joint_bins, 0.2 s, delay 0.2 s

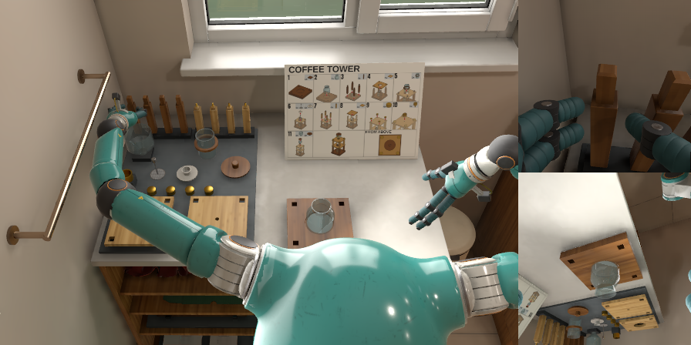R joints 58 95 7 139 -55 77 84, 328 -171 1037, 14 53 -84, -97 24 -1, 126, tips 0 -75 146, 12 74 147, -12 74 147. L joints 75 90 -62 54 -47 18 -122, 700 676 942, 89 12 -43, 14 -99 1, 32, tips 0 25 145, 12 -24 147, -12 -24 147. Torso joints 388. Base. Camera -471 95 1971, 67 10 -74, 11 -99 -4

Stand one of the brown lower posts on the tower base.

128 128 128 128 128 128 128 255 128 128 128 128 128 128 128 128 128 129 124 129 122 128 130 125 65 128 128 128 128 128 128 128 128 128 128 128 128 128
